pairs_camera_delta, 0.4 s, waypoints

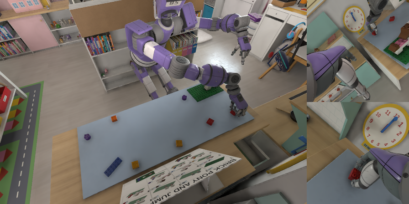R 496 57 859, 5 64 77, 53 63 -56, 30, tips 15 23 124, 24 69 125, 6 68 125, -10 40 66. L 582 -302 978, 6 64 77, -26 -73 63, 71, tips 15 12 123, 15 -104 124, 6 -44 74, -10 -41 66. Base. Camera 753, -5 -64 -77

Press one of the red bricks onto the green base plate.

R: position x=+0 y=+0 z=+0 grip=-17 thumb thumb_x=+1 thumb_y=+13 thumb_z=-3 index index_x=-1 index_y=-6 index_z=-1 middle middle_x=+0 middle_y=-7 middle_z=-2 ring ring_x=+0 ring_y=+0 ring_z=-1 | L: position x=+0 y=+0 z=+0 grip=+1 thumb thumb_x=+0 thumb_y=+0 thumb_z=+0 index index_x=+0 index_y=-2 index_z=+0 middle middle_x=+0 middle_y=+0 middle_z=+0 ring ring_x=+0 ring_y=+0 ring_z=+0 | base forward=+0 left=+0 turn_left=+0.0
